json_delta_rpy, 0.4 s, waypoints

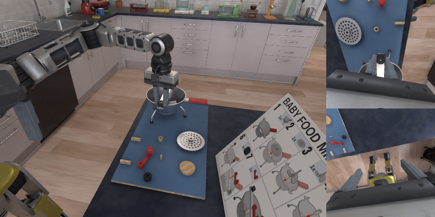R 331 -80 1222, 0 0 -100, 0 -100 0, 110. L 458 396 1041, 0 0 -100, -97 25 0, 23. Base. Camera 574 -219 1438, -14 81 -57, 98 18 2

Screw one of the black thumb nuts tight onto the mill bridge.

{"left": {"position": {"x": -0.1, "y": 0.1, "z": 0.0}, "rotation": {"roll": 0.0, "pitch": 0.0, "yaw": -51.4}, "grip": 0.00}, "base": {"forward": -0.4, "left": -0.1, "turn_left": 0.0}}
